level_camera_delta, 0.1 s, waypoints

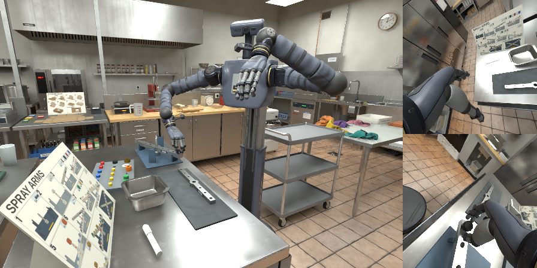R -124 406 1163, -1 100 0, 63 1 -78, 32, tips 15 23 124, 24 70 125, 6 71 125, -10 41 66, -22 39 59. L 159 65 774, 0 100 0, 59 0 81, 96, tips 15 12 123, 21 -106 124, 4 -106 125, -13 -107 122, -28 -104 102. Base. Camera 1392, 0 26 97, 100 -1 0

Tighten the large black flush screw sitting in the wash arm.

R501500499500436499499t500500500i500500500m500500500r500500501l501500500 L500500500
